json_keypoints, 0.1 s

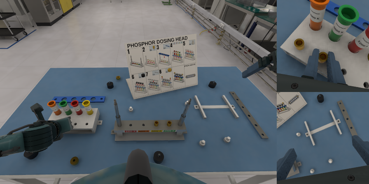R 432 -399 301, 49 -9 -87, -17 -99 0, 110. L 417 325 62, 67 25 -70, 35 -94 0, 17. Base. Head 0 45. Camera 111 0 548, 71 0 -70, 0 -100 0
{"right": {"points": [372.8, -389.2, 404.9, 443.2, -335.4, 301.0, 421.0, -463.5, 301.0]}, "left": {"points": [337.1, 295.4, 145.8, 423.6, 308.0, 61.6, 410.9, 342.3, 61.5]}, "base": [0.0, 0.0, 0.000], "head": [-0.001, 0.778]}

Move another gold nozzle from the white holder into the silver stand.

{"right": {"points": [373.1, -389.1, 404.9, 443.4, -335.3, 301.1, 421.2, -463.4, 301.0]}, "left": {"points": [337.3, 296.2, 147.0, 420.7, 316.5, 62.6, 413.8, 335.2, 62.5]}, "base": [-0.1, 0.0, 0.000]}
